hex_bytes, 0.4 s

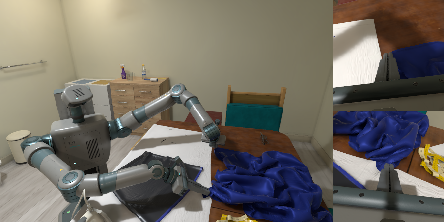R 154 661 668, 86 52 2, 2 0 -100, 2. L 279 639 1014, 27 72 64, 92 1 -40, 2. Camera 1446, -1 36 93, 100 4 0

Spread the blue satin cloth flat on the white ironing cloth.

82A8067B97E07D4804FFF83D7D77BF782811745FF4
